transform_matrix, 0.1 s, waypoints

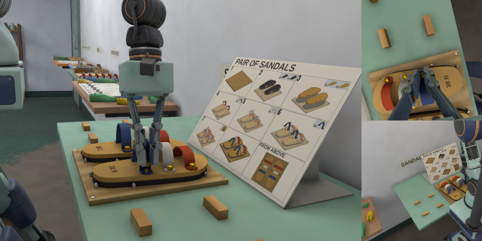R 321 -234 68, -1 -18 -98, -100 2 0, 12. Base. Camera 122 -788 283, 42 88 -23, 91 -42 5
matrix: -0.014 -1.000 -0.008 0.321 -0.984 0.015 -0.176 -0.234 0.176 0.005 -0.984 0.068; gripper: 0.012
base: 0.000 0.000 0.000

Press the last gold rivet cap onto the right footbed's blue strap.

matrix: -0.014 -1.000 -0.007 0.321 -0.984 0.015 -0.175 -0.234 0.175 0.005 -0.985 0.058; gripper: 0.000
